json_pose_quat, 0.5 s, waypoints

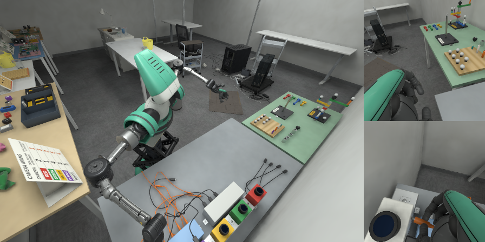R 430 -674 968, 52 4 -85, -57 -73 -38, 0, tips 17 35 106, 19 55 108, 7 45 63, -10 43 56, -22 42 51. L 440 471 990, 44 -20 -87, -42 -91 0, 14, tips 17 -27 107, 17 -68 108, 6 -43 74, -10 -40 66, -21 -39 59. Base. Camera 495 -684 1748, -27 69 -68, 92 38 2
{"right": {"position": [0.430, -0.674, 0.968], "rotation": [0.117, -0.898, 0.348, -0.243], "gripper": 0.000, "thumb": [0.017, 0.035, 0.106], "index": [0.019, 0.055, 0.108], "middle": [0.007, 0.045, 0.063], "ring": [-0.010, 0.043, 0.056], "little": [-0.022, 0.042, 0.051]}, "left": {"position": [0.440, 0.471, 0.990], "rotation": [0.052, 0.945, -0.209, 0.245], "gripper": 0.014, "thumb": [0.017, -0.027, 0.107], "index": [0.017, -0.068, 0.108], "middle": [0.006, -0.043, 0.074], "ring": [-0.010, -0.040, 0.066], "little": [-0.021, -0.039, 0.059]}, "base": [0.000, 0.000, 0.000]}

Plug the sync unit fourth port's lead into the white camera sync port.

{"right": {"position": [0.440, -0.679, 0.967], "rotation": [0.117, -0.898, 0.349, -0.243], "thumb": [0.022, 0.057, 0.092], "index": [0.024, 0.035, 0.092], "ring": [-0.011, 0.044, 0.055]}, "left": {"position": [0.440, 0.470, 0.990], "gripper": 0.013}}
